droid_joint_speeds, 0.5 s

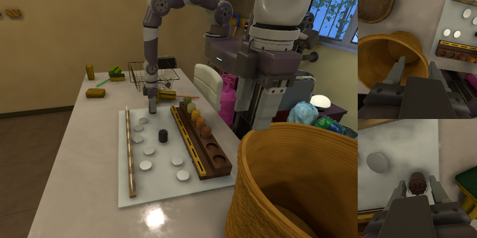R joints -7 62 31 84 1 3 5, 405 -148 49, 0 0 -100, 0 -100 0, 59. L joints 56 31 -4 104 0 49 -56, 294 530 393, 0 0 -100, 0 -100 0, 59. Torso joints 985. Base. Camera 512 809 582, -22 -81 -54, -97 24 3

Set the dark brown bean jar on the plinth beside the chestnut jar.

[-0.01, -0.05, 0.00, 0.04, -0.06, 0.01, 0.07, 0.62, 0.00, 0.00, 0.00, 0.00, 0.00, 0.00, 0.00, 0.38, 0.000, 0.000, 0.000, 0.000]
